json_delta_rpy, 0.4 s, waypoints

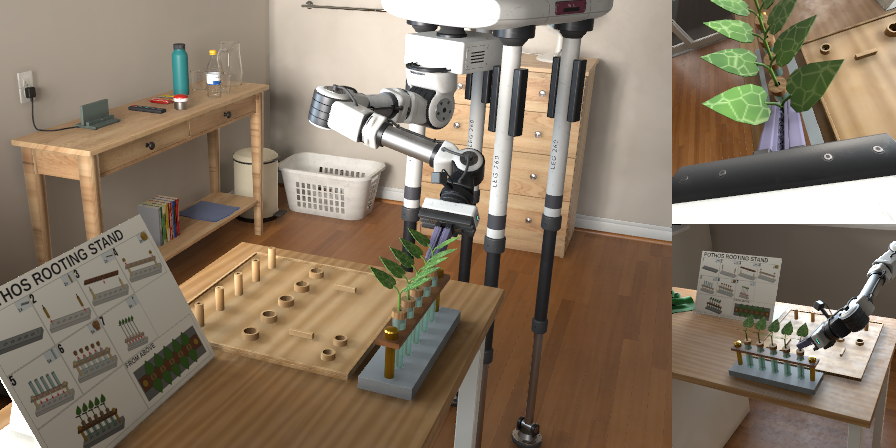R 673 426 161, 74 28 -61, 36 -93 0, 3. Base. Camera 1785 1393 775, -62 -70 -35, -75 66 2

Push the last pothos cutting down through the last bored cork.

{"arm": {"position": {"x": 0.0, "y": 0.0, "z": -3.0}, "grip": 0.19}, "base": {"forward": 0.1, "left": 0.2, "turn_left": 0.0}}
